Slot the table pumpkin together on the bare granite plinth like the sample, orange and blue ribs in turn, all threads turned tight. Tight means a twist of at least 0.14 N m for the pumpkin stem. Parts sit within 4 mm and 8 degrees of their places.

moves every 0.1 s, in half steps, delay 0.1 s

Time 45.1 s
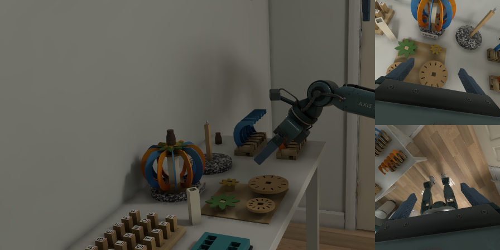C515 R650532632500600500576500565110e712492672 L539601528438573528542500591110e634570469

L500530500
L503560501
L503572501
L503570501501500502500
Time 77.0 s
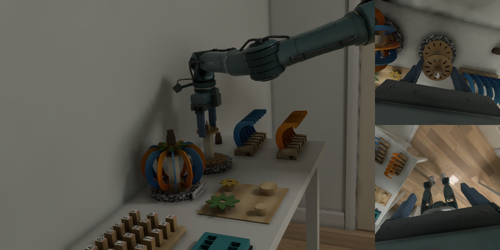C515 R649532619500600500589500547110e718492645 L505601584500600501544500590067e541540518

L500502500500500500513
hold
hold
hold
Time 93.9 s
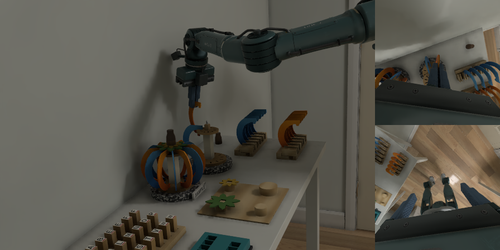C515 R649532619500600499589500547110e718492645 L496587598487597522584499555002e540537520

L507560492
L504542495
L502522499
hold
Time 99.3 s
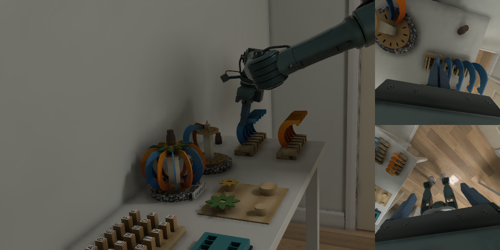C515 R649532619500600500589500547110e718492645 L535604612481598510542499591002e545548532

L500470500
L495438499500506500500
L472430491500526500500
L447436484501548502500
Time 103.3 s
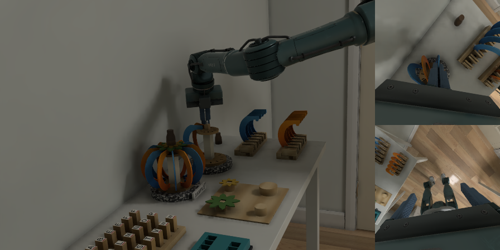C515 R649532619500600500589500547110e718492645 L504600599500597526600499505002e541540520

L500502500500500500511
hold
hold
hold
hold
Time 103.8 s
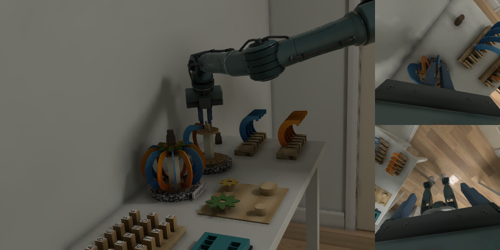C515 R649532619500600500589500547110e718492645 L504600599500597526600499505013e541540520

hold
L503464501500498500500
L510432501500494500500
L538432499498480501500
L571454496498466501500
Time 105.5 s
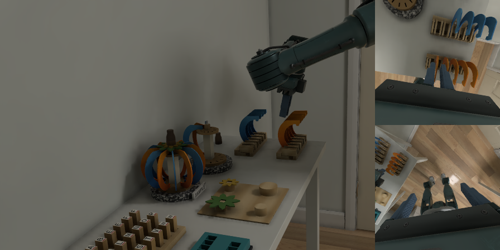C515 R649532619500600500589500547110e718492645 L567596598480597510542500591013e544548526

hold
hold
hold
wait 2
L500518500
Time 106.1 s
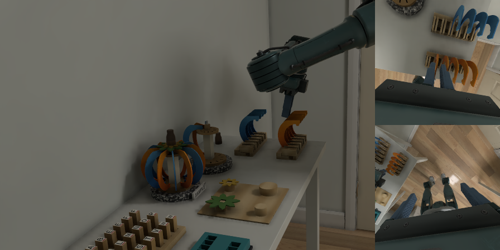C515 R649532619500600500589500547110e718492645 L567596598480598510542500591013e544548526

L500536500
L501538502
L501532502
L500518500
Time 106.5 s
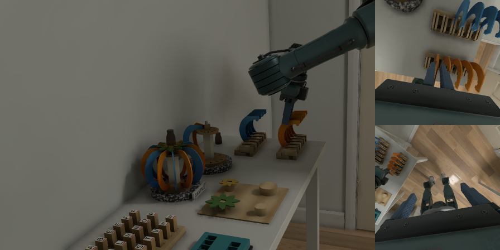C515 R649532619500600500589500547110e718492645 L567604598480598509542500591013e545551526

hold
hold
L500500500500500500487
hold
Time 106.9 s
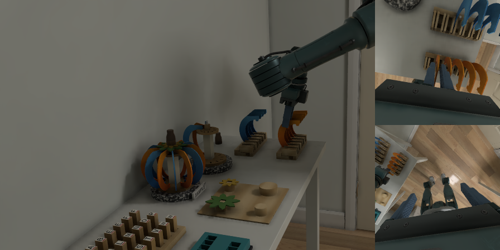C515 R649532619500600500589500547110e718492645 L567604598480598509542500591007e545551525

hold
hold
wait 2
L498468501500502500500
L491438501500508500500
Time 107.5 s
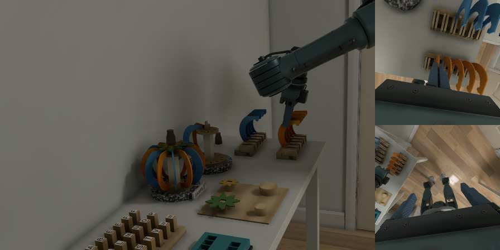C515 R649532619500600500589500547110e718492645 L567604598480598509542500591002e545550526

L467436503500528500500
L438450505501550502500
L425460506501560502500
L422462505501562502500
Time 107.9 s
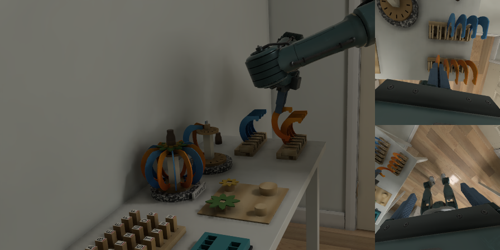C515 R649532619500600500589500547110e718492645 L558591598483597515565500576002e541542519

L425462506503564501500
L425462506503566501500
L424464504501566502500
L424464504501564502500
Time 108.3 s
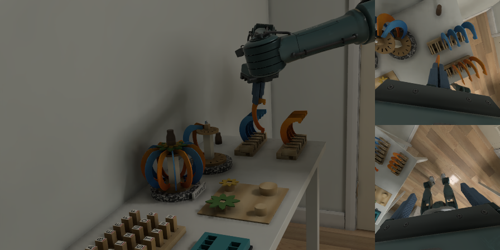C515 R649532619500600500589500547110e718492645 L541582599492597522593499537002e540535512

L424462504503564501500
L426462503503566501500
L428464502503564501500
L430466503501562502500
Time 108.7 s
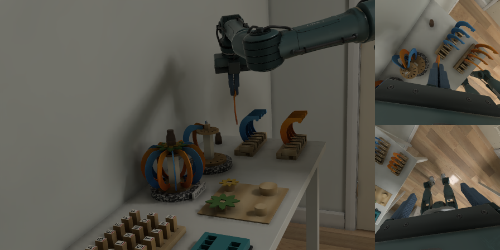C515 R649532619500600500589500547110e718492645 L524574599504597525599498489002e540533515

L442470503501552502500
L457480502501538502500
L477490500501520502500
hold
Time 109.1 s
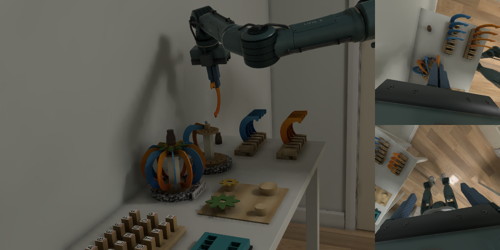C515 R649532619500600500589500546110e718492645 L513568600513596523590499456002e539532522

hold
hold
L500526500e500502496
L502554499e500510493
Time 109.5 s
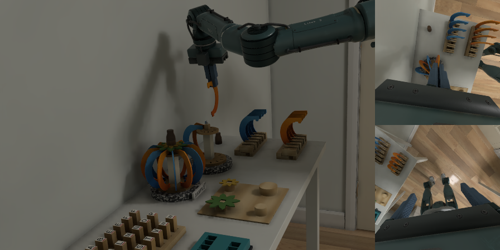C515 R649532619500600500589500547110e718492645 L513569600512596524589500455002e539532521

L501574497e502518492
L498582497
L496584493
L496578489
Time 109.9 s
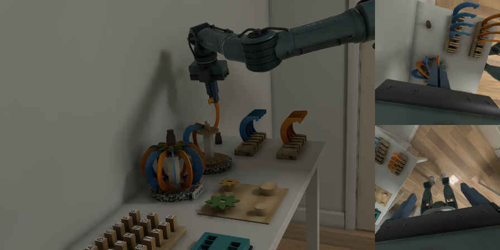C515 R649532619500600500589500547110e718492645 L513585599512596523589499455002e540537520

L497560490
L497540495
L499520498
hold
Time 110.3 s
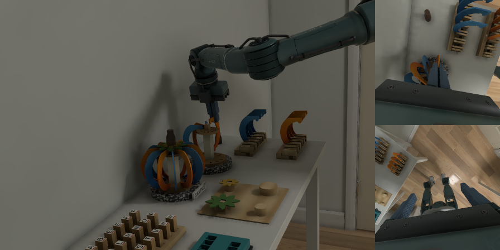C515 R649532619500600500589500547110e718492645 L512597597512596523589499455002e541540519

hold
hold
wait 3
L500506500
L501512502
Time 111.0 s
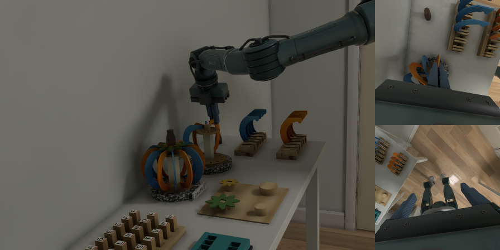C515 R649532619500600500589500547110e718492645 L512598597512596523589500455002e541540519

L501514502
L500514500
hold
hold
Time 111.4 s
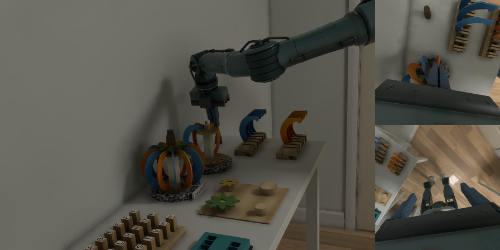C515 R649532619500600500589500547110e718492645 L512600598512596523589500455002e541541519

hold
hold
L500502500500500500511
hold
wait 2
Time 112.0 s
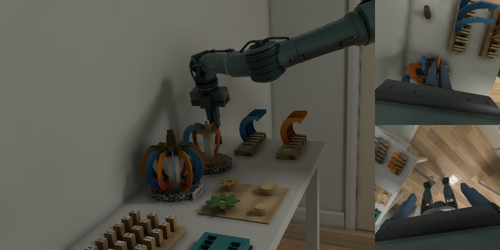C515 R649532619500600500589500547110e718492645 L512600598512597523589500455013e541541519

hold
hold
L501468502
L505442504500494500500
L514450513500474500500
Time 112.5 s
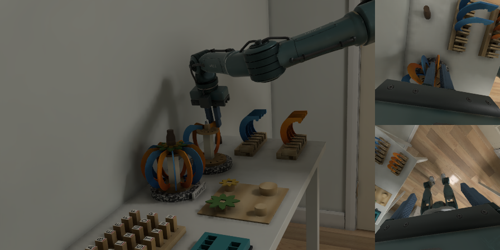C515 R648532619500600499589500547110e718492645 L512596598512596524590500456013e541539519

L525476523497454499500
L533496529497442499500
L537506532498436501500e500500504
L538508529498434501500
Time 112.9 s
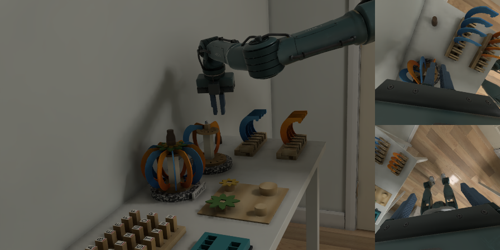C515 R649532619500600499589500547110e718492645 L518591603503597525600499490013e541539519

L538508529500434500500
L538510529499434498500
L538508529496434498500
L538508529497434499500
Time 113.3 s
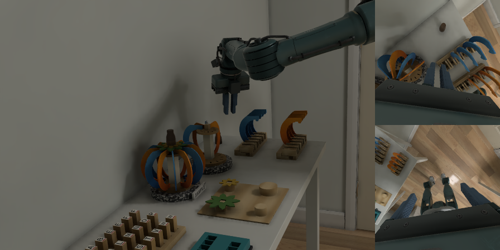C515 R649532619500600500589500547110e718492645 L526593610491597522592500540013e542542525

L539508528499434498500
L538508526499436498500
L537508527499438498500
L531508522499448498500
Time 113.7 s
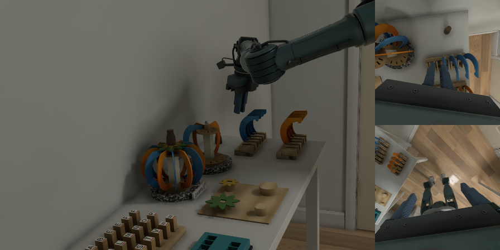C515 R649532619500600500589500547110e718492645 L534595616483597514562499578013e545546535

L522504515500462500500e508502530
L511502507500480500500e503498517
hold
hold
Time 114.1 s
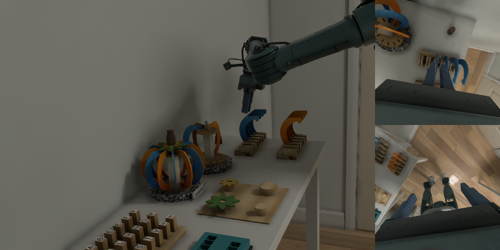C515 R649532619500600500589500547110e718492645 L538596619480598509542500591013e546547539

hold
hold
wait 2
L502518499
L502536499
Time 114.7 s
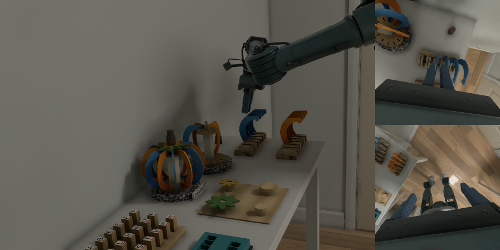C515 R649532619500600500589500547110e718492645 L538597619481598510542499591013e546547539

L502540499
L500532500
L500518500
hold
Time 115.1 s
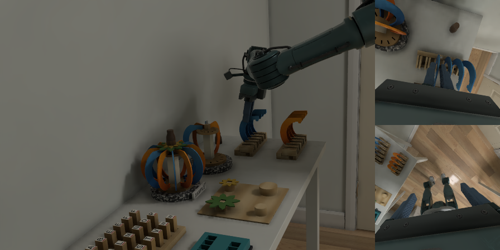C515 R649532619500600500589500547110e718492645 L538604619481598509542500591013e547550539

hold
L500500500500500500487
hold
hold
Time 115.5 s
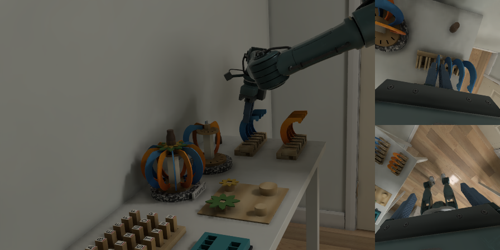C515 R649532619500600500589500547110e718492645 L538604619481598510542500591003e547550539

hold
hold
hold
L500468500
L497438499500506500500
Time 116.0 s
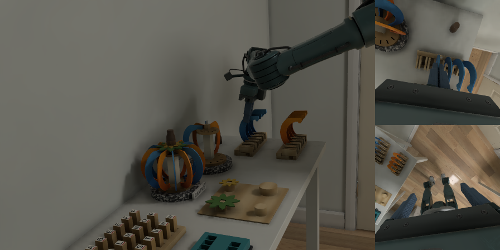C515 R649532619500600499589500547110e718492645 L538602619480598510542500591002e547549539

L490440490500528500500
L482458480500552500500
L478466478501562502500
L478470478501564502500
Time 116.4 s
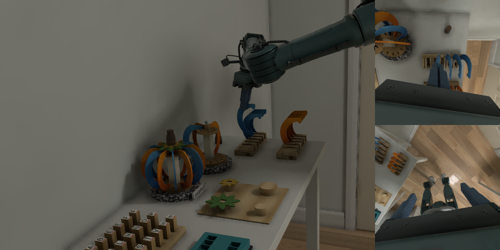C515 R649532619500600500589500547110e718492645 L535591615484597516569500572002e543544532

L480472477500564500500
L479472475502564499500
L479472475502566499500
L481472474500566500500e492474466
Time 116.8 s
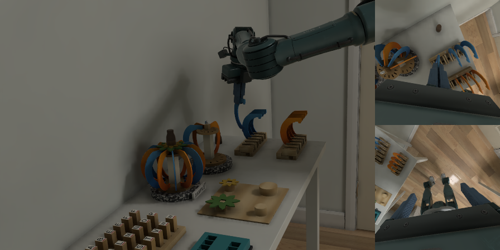C515 R649532619500600499589500547110e718492645 L531585610494597523595499530002e541539523

L481472474501564502500
L478472473503566501500
L480472472502566499500
L480472472500566500500
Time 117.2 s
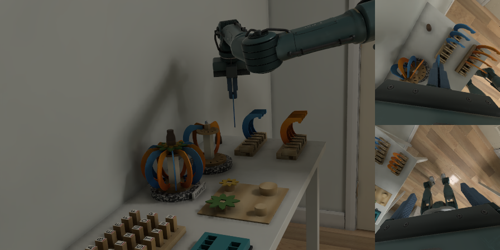C515 R649532619500600500589500547110e718492645 L527578604506597524598499481002e540535518

L480472472500566500500
L480470472502566499500
L480470472502564499500
L481474474500562500500
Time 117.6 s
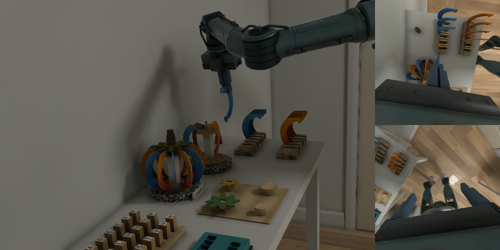C515 R649532619500600500589500547110e718492645 L522572597517597520577499436002e539533518

L485480478500552500500
L488484484500538500500
L492490491500520500500
L498498497
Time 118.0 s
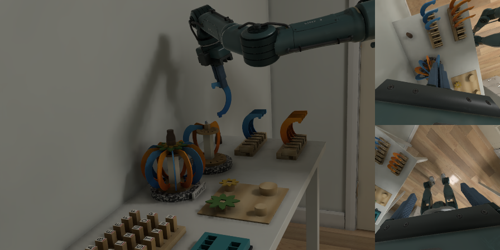C515 R649532619500600500589500546110e718492645 L520568594522596514555499416002e539531520

hold
hold
L500526500
L500554500
L499574498
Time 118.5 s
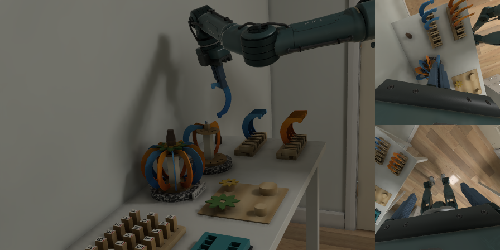C515 R649532619500600500589500547110e718492645 L520572594522597514555499416002e539533520

L496582498e504518491
L493584495e503514494
L492576493e504516495
L493560495e504518500
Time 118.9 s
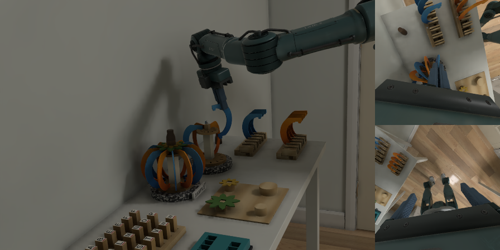C515 R649532619500600500589500547110e718492645 L519590593522597513555499416002e540537519

L496540498
L497520499
hold
L500500500
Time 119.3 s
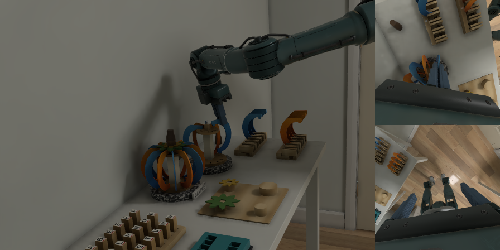C515 R649532619500600500589500547110e718492645 L518597592522597514555499416002e541539519

hold
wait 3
L500506500
L500512500
L500514500
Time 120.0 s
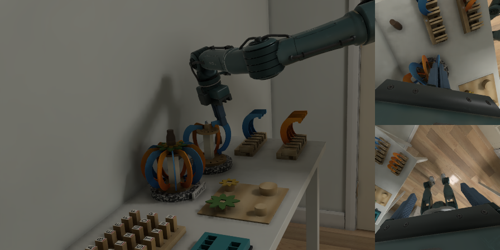C515 R649532619500600500589500547110e718492645 L518598593522597514555499416002e541540519

L500514500
hold
hold
hold
L500502500502500499511
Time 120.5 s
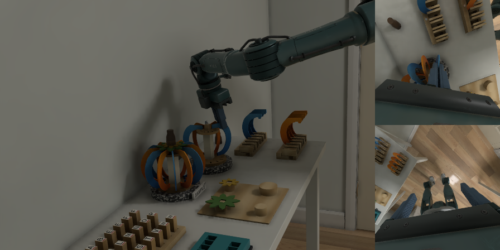C515 R649532619500600500589500547110e718492645 L518600593522597514555499416002e541540519

hold
hold
hold
L500502500500500500500
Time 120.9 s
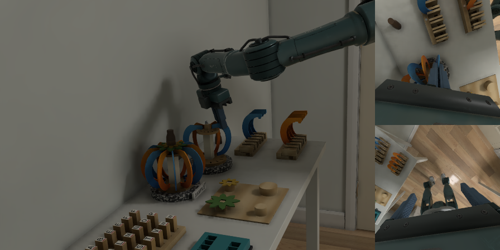C515 R649532619500600500589500547110e718492645 L518600592522596514555500416002e541540519

hold
hold
hold
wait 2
L502468499500498500500
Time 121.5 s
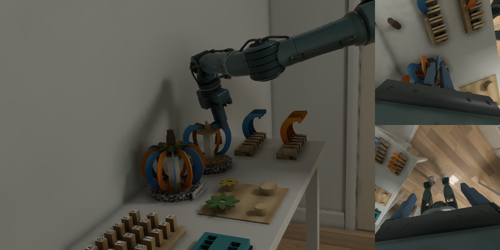C515 R649532619500600500589500547110e718492645 L518600592522596514555500416013e541540519

L505442501500492500500
L523452508498474501500
L544478512498454501500
L552494514500440500500
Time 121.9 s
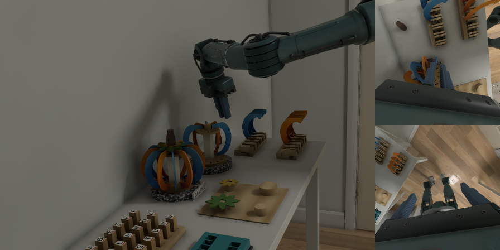C515 R649532619500600499589500547110e718492645 L523591594518597518570500429013e540537515

L554502513500436500500
L556506514498434501500
L556508514497434499500
L556506514499434498500
